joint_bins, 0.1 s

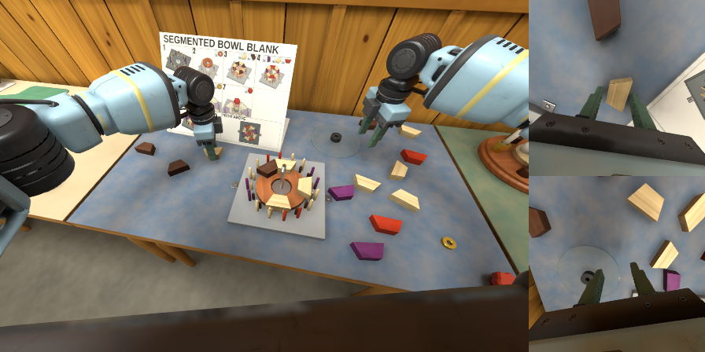R joints 119 45 -86 77 88 -92 -62, 606 -332 91, 0 0 -100, -100 -7 0, 47. L joints 119 15 -99 58 93 -81 -43, 646 128 27, 0 1 -100, 100 8 0, 47. Torso joints 353. Base. Head -4 53. Camera 207 -5 456, 60 -4 -80, -7 -100 0

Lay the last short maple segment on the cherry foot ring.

128 128 128 128 128 128 128 109 128 128 128 128 128 128 128 109 128 128 128 128 128 128
